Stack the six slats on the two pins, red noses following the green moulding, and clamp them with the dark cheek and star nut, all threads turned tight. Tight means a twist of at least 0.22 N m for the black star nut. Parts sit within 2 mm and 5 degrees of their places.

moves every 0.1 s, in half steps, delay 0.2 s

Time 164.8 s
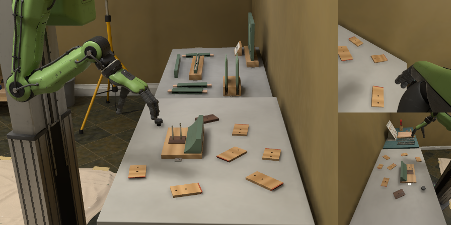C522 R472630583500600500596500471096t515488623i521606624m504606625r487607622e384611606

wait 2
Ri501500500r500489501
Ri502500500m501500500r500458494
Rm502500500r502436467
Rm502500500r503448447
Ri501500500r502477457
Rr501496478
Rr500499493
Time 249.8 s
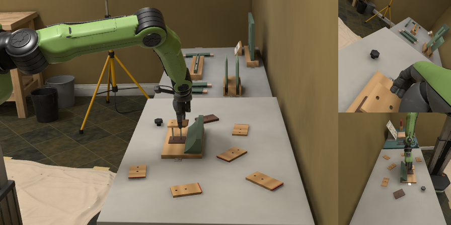C522 R504669654500600500508500600052t515511624i524578625m506577625r490542556e485568584

hold
hold
R498504499
R500518500e500518500
R500536500e499534502
R500550500e499544502
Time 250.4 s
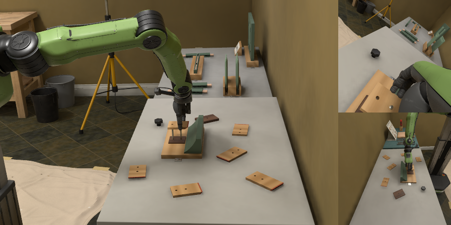C522 R504671654500600500508500600052t515511624i524578625m506577625r490542556e485570584

R500552500e499546502
R499546502e499546502
R499532502e500536500
R500514500e500518500
R500502500e500504500
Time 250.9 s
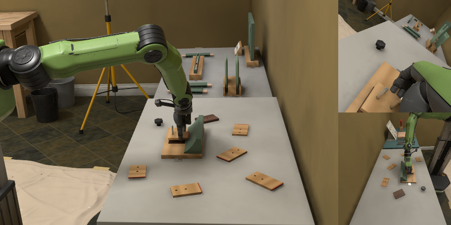C522 R504683654500600500508500600052t515511624i524578625m506577625r490542556e485582584

hold
hold
Rt499509499m501496499
Rt500504500i500498500m500498500
Rt500499500i500501500m499500500
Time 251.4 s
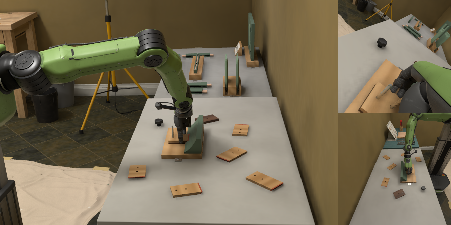C522 R504683654500600500508500600052t515511624i524578625m506577625r490542556e485582584

Rt500498500i500502500m499502500
Rt500497500i500503500m500503500
Rt500496500i500504500m500504500
Rt500495500i500507500m500507500r500499503
Rt500498500m500506500r500499505
Rr500499505
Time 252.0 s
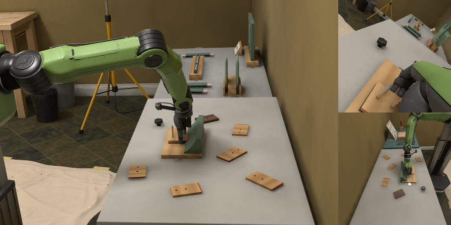C522 R504684654500600500508500600062t515506624i524583625m506582625r490542557e485582584

Rt500501500m501502500r500499506
Rt500501500
Rt500501500r500499503
Rr500500502
hold
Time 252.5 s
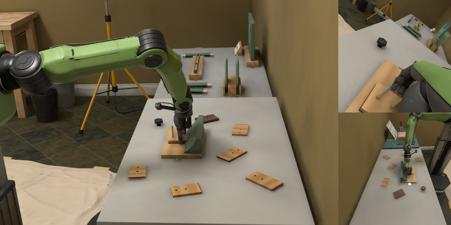C522 R504683654500600500508500600066t515506624i524587625m507587625r490540566e485582584

hold
R500498500
R500490500e500490500
R500476500e500478500
R498462499e500462500
R498450499e501456498
R498440499e501452498
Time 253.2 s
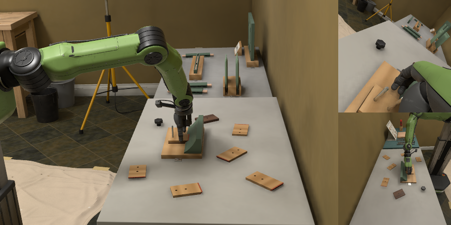C522 R504679654500600500508500600066t515506624i524587625m507587625r490540566e485578584

R499442497e501454498
R499446497e501454498
R497448496e500454500
R497448496e500454500
R497450496e500454500
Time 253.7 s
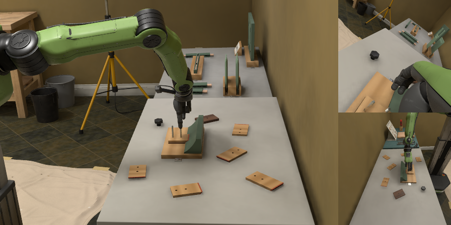C522 R504666655499600501507499600066t515506624i524587625m507587625r490540566e485565584

R498448495e500454500
R497452496e500454500
R499462497e499456502
R497478496e500472504
Re499490502
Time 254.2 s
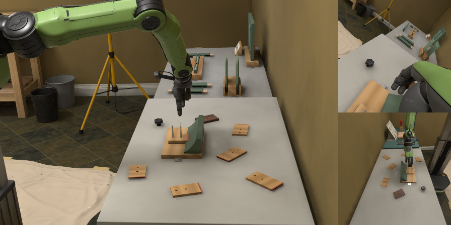C522 R504654654500600500507500600066t515506624i524587625m507587625r490540566e485553584

hold
hold
hold
R497502501500502500500
R488512497503512499500
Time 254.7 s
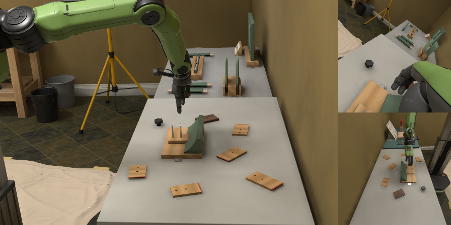C522 R504653654500600500508500600066t515506624i524587625m507587625r490540566e485552584

R476524491508524497500
R460530481513538495500
R446530468515548492500
R438522458515552492500
R438512449512554493500
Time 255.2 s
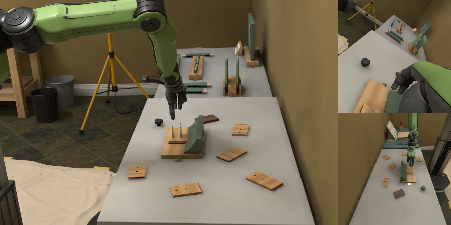C522 R497659651505600507532492594066t515506624i524587625m507587625r490540566e486558576

R439504441511556496500
R441502428508556497500
R446504417505556503500
R449508410502556505500
R454520405498556508500
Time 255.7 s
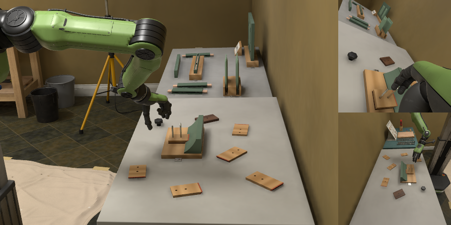C522 R481661634512599512573483567066t515506624i524587625m507587625r490540566e484574558

R456534404497556512500
R462546407494554513500
R466554413493552514500
R470556426493546514500
R477552441493538510500
